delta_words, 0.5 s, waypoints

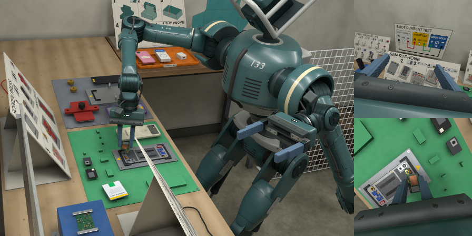R -96 809 1153, 0 97 -24, -100 0 1, 27. L 234 506 756, -83 11 -55, -53 13 83, 110. Base. Camera 862, 5 51 86, 100 -10 0

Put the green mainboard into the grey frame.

R right 23 down 21 near 9 ccw 22 close 6 L right 0
